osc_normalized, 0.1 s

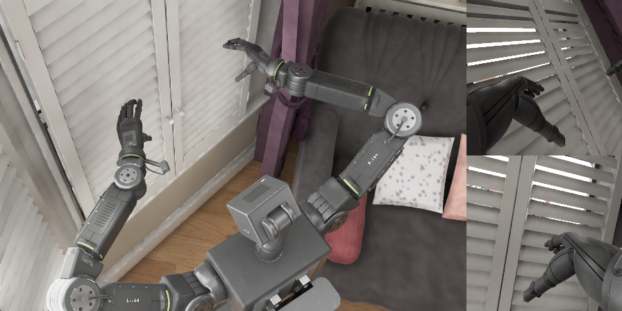R 548 -227 1437, 53 57 -63, 81 -13 57, 81, tips 13 -10 103, 18 89 104, 3 90 105, -11 90 102, -24 88 86. L 491 89 1482, 52 -55 -65, -72 13 -68, 81, tips 13 11 103, 18 -89 104, 3 -90 105, -11 -90 102, -23 -86 87. Camera -271 416 2893, 35 -29 -89, -56 -83 6

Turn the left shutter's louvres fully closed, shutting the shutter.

[0.008, 0.000, -0.002, 0.000, 0.000, 0.000, -1.00, 0.000, 0.000, 0.000, 0.000, 0.000, 0.000, 0.000, 0.000, 0.000, 0.000, 0.000, 0.000, 0.000, 0.000, 0.000, 0.009, 0.000, -0.002, 0.000, 0.000, 0.000, -1.00, 0.000, 0.000, 0.000, 0.000, 0.000, 0.000, 0.000, 0.000, 0.000, 0.000, 0.000, 0.000, 0.000, 0.000, 0.000]
